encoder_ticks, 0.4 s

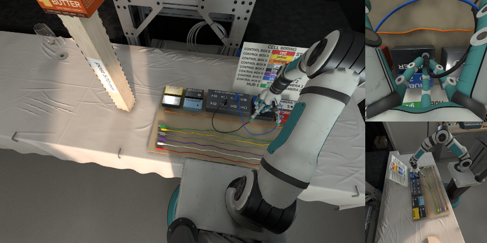R joints 17 46 96 1 47 -54, 563 -151 83, -14 6 -99, 80 59 -8, 81, tips 0 -118 127, 112 -36 129, 6 9 147, -10 13 147, -8 -10 147. Torso joints 662. Base. Camera 6 197 870, 46 8 -88, 17 -99 0
2244,2571,3139,2064,2578,1431,81,0,-118,127,112,-36,129,6,9,147,-10,13,147,-8,-10,147,662,0,0,2048

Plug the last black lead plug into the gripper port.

2244,2576,3138,2064,2575,1431,66,0,-118,127,112,-36,129,-1,-1,140,-10,14,147,1,-2,141,662,0,0,2048
